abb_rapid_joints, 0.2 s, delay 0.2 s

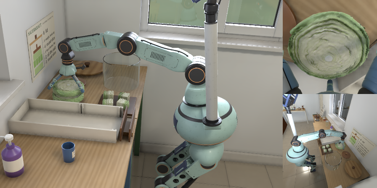R joints 8 60 36 1 74 -98, 669 -91 61, 1 0 -100, 0 100 0, 142, tips 0 -109 127, 95 55 129, -95 55 129. Torso joints 244. Base. Camera 135 1527 924, 6 -88 -47, -99 -10 5
MoveAbsJ [7.6,60.3,36.4,1.4,73.8,-97.8], vmax, fine, tool0;
g_MoveTo 142.1;
Set_thumb [0.0,-109.2,127.0];
Set_index [94.8,54.8,129.1];
Set_middle [-94.9,55.1,128.9];
Set_torso [243.9];
Set_base [0.0,0.0,0.0];

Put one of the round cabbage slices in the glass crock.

MoveAbsJ [7.6,60.2,36.9,1.4,73.4,-97.9], vmax, fine, tool0;
g_MoveTo 141.5;
Set_thumb [0.0,-100.2,134.5];
Set_index [85.8,49.3,135.1];
Set_middle [-86.4,49.6,134.9];
